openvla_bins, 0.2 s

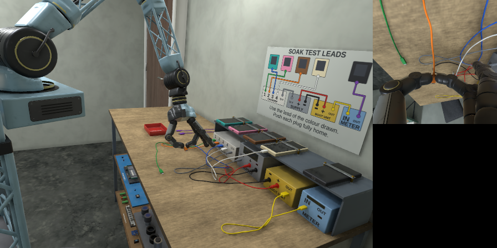R -3 94 951, 13 99 2, 97 -13 18, 4, tips 0 -17 159, 30 96 176, 0 10 161, -30 107 171. Base. Camera 489, 7 -95 -32

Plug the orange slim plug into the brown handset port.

137 119 105 131 88 116 1 128 130 127 128 128 128 128 126 126 128 128 128 128 128 128
